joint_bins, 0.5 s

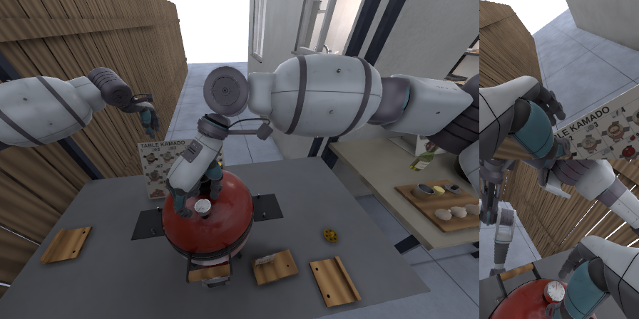R joints 117 20 -88 117 125 -67 -53, 388 152 396, 0 0 -100, -81 58 0, 33, tips 22 21 153, 21 95 155, 9 54 93. L joints 93 76 -68 104 59 -72 52, 721 521 352, 0 0 -100, -93 -37 0, 34, tips 22 -31 153, 34 -85 154, 9 -85 154. Torso joints 494. Base. Head 12 41. Camera 190 17 728, 74 15 -66, 20 -98 0

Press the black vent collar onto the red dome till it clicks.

126 128 124 128 126 131 126 68 128 130 128 128 126 128 128 128 128 128 128 128 128 128 128 128 71 128 128 128 128 128 128 128 128 128 129 128 128 128 128 128
